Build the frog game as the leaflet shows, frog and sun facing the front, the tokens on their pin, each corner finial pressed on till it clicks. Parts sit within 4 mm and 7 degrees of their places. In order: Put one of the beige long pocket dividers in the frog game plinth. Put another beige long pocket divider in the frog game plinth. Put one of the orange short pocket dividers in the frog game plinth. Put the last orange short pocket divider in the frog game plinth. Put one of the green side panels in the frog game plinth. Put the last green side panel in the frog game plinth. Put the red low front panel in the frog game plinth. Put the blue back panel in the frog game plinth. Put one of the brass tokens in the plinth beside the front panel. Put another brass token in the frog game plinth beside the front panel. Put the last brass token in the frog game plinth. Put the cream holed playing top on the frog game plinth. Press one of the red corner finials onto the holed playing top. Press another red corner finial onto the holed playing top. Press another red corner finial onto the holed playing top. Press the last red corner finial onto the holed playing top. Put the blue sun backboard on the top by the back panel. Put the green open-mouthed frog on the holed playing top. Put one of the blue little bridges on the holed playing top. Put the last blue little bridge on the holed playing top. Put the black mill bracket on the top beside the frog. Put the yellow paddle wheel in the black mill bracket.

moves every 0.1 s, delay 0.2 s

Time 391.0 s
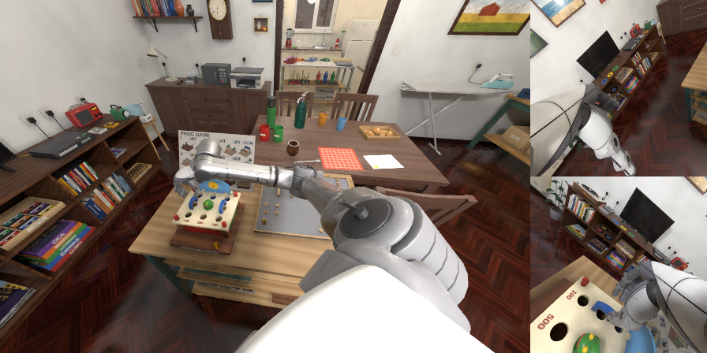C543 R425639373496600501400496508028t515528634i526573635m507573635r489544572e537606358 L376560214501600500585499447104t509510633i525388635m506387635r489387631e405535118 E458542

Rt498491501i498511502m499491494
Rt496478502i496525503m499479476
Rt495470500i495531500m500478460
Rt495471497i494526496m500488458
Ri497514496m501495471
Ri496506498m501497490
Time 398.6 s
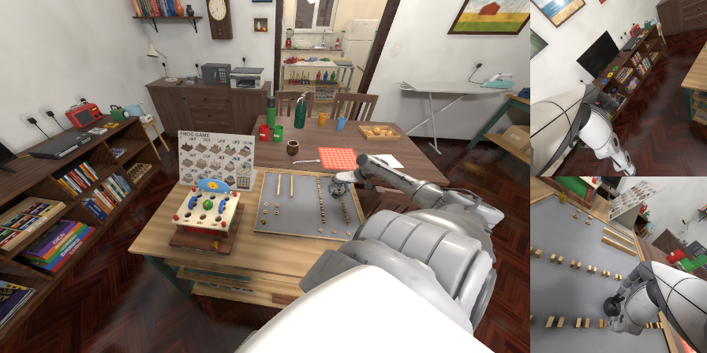C543 R594673408500600500413500550026t514521634i516580636m507547580r489544572e622594317 L375560215500600500585499447104t509510633i525388635m506387635r489387631e404535118 E458542

Ri500494500
Rt501504500i500494500
Rt501504500i500494500
Rt500503499i500496499
Rt500509498i501490497m500500498r500500498
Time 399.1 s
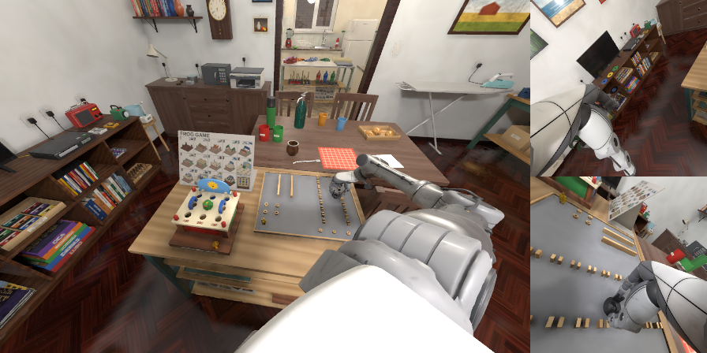C543 R594673408500600500413500550018t514526634i516573636m507547580r489544572e622594317 L375560215500600500585499447104t509510633i525388635m506387635r489387631e404535118 E458542

Rt501516496i502484495m500500496r500500497
Rt501518496i502484495r500500497
Rt501519495i502484495m500500497r500500497
Rt501518495m500500497r500500497
Rt501518495m500500497r500500497
Rt501517496i503483495m500500497r500500497
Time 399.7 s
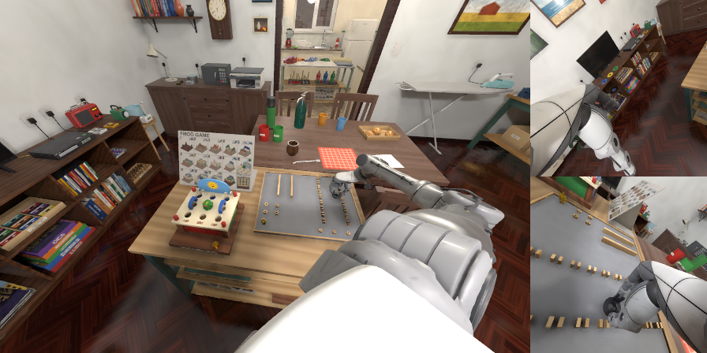C543 R594673408500600500413500550016t515527634i516571635m507547576r489544568e622594317 L375560215500600500585499447104t509510633i525388635m506387635r489387631e404535118 E458542

Rt501517496m500500497r500501497
Rm500500497r500498501
hold
hold
Rr500498501
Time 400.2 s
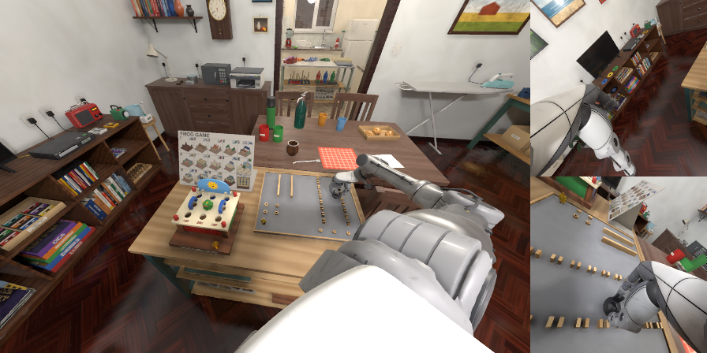C543 R594673408500600500413500550016t515527634i517572635m507547571r489544564e622594317 L375560215500600500585499447104t509510633i525388635m506387635r489387631e404535118 E458542

Rr500498501
Rr500498501
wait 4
R500496499
R500491499
R500486499
R500483498
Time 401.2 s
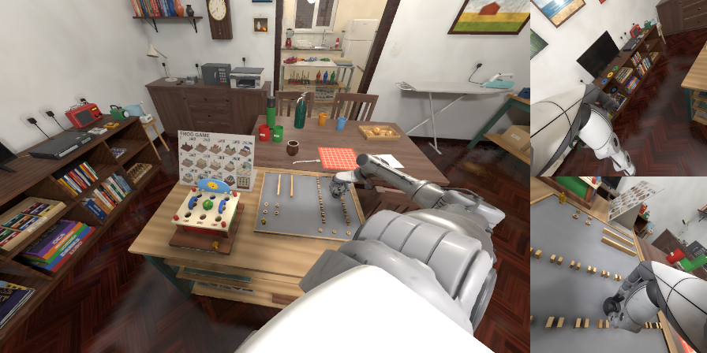C543 R594672408500600500413500550016t515527634i517572635m507547570r489539567e622594316 L375560215500600500585499447104t509510633i525388635m506387635r489387631e404535118 E458542

R500485499
R500490499
R500494499
hold
hold
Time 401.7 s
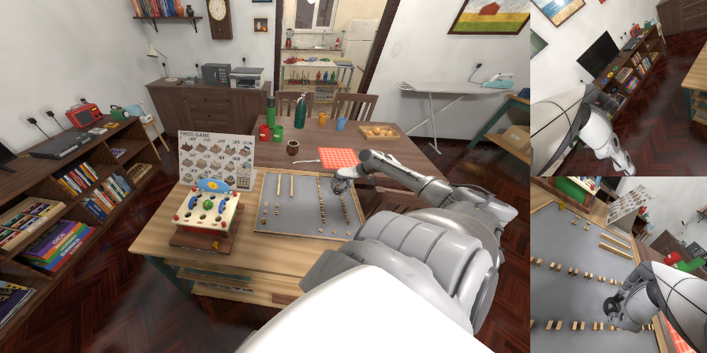C543 R594665408500600500413500550016t515527634i517572635m507547570r489539567e625590316 L375560215500600500585499447104t509510633i525388635m506387635r489387631e404535118 E458542

hold
R497490498
R491480497
R480473493500499500500
R469470489500498500500e509478496
R459470486500497500500
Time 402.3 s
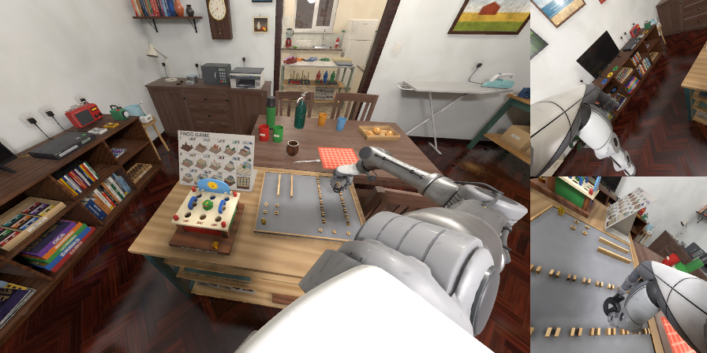C543 R591660407500600500413500550016t515527634i517572635m507547570r489539567e626587315 L375560215500600500585499447104t509510633i525388635m506387635r489387631e403535118 E458542

R451473484500497501500
R447476483500497501500
R446479482500496500500
R445482482500496501500
R445484482500496501500
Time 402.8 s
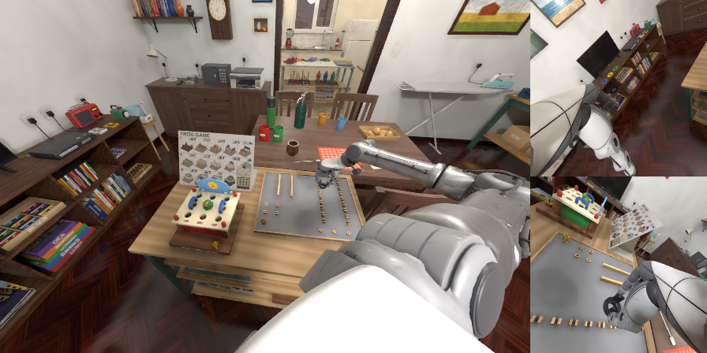C543 R566646400501600501411500545016t515527634i517572635m507547570r489539567e629577315 L375560215500600500585499447104t509510633i525388635m506387635r489387631e404535118 E458542

R445485482500496501500e491492519
R444485482500496501500e488495522
R444487482500496501500
R444489482500495501500
R445490482500495501500
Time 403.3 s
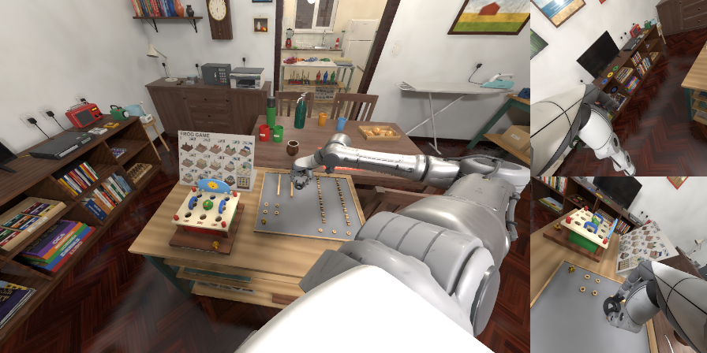C543 R535637389501600500408500538016t515527634i517572635m507547570r489539567e625572324 L375560215500600500585499447104t509510633i525388635m506387635r489387631e404535118 E458542

R444490482500496501500
R444492482500496501500e470525527
R445493482500496501500e464530527
R444494482500496501500e459531527
R443495482500496501500e455531526
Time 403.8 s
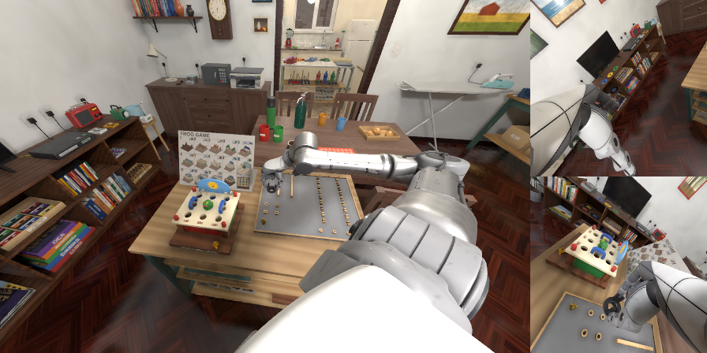C543 R508633381501600500405501532016t515527634i517572635m507547570r489539567e612579338 L375560215500600500585499447104t509510633i525388635m506387635r489387631e404535118 E458542

R442497482500495501500e450532524
R443498482500495501500e447531521
R444500481500496501500
R445502482500497501500
R448504483500497501500
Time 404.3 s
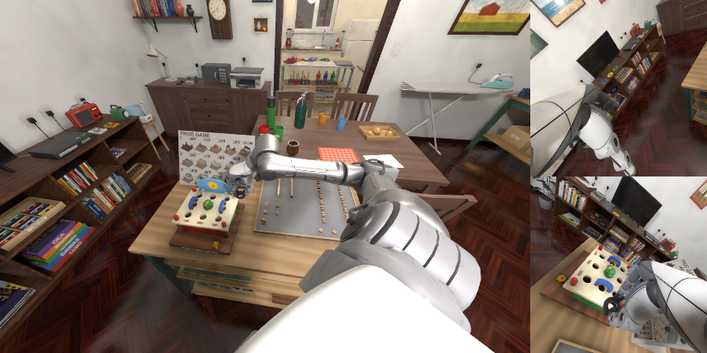C543 R474632370501600500403501523016t515527634i517572635m507547570r489539567e587596352 L376560214500600500585499447104t509510633i525388635m506387635r489387631e404535118 E458542

R453507484501497501500
R459510486501498501500
R465512488500498501500
R472514491
R479516493500499501500
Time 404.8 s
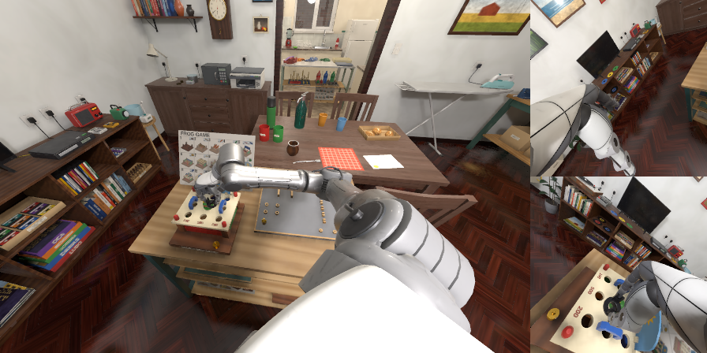C543 R447636361501600500402501518016t515527634i517572635m507547570r489539567e559607356 L376560214500600500585499447104t509510633i525388635m506387635r489387631e405535118 E458542

R487517495
R493515497
R498512499
R501508500
hold
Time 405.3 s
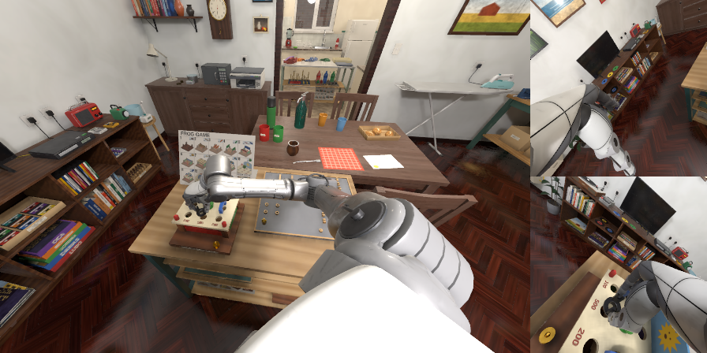C543 R438644358501600500401501517016t515527634i517572635m507547570r489539567e549613354 L376560214500600500585499447104t509510633i525388635m506387635r489387631e405535118 E458542

hold
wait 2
R501500500
R502500500
hold
hold
